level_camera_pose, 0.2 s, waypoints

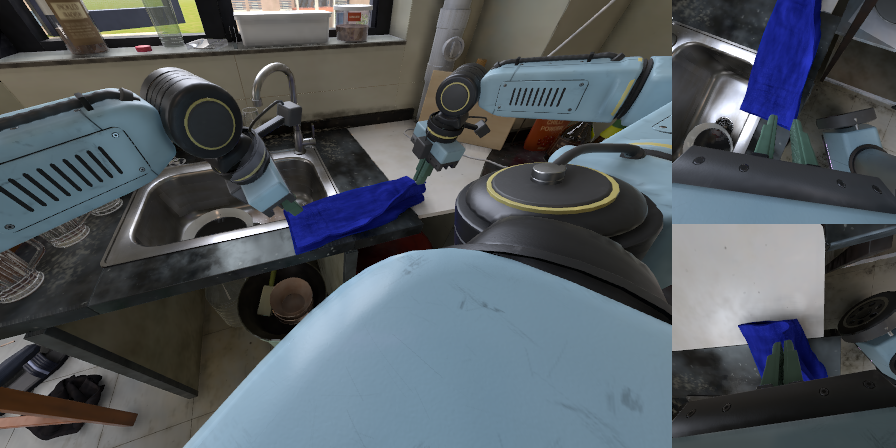R 209 334 487, -6 99 16, 33 17 -93, 3. L -79 271 318, 29 88 38, 48 21 -85, 20. Camera 1106, 0 71 70, 100 0 0
R552583372494599516533517407003 L480568330529588538548521415020

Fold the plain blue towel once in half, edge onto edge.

R549576375493598518536519409002
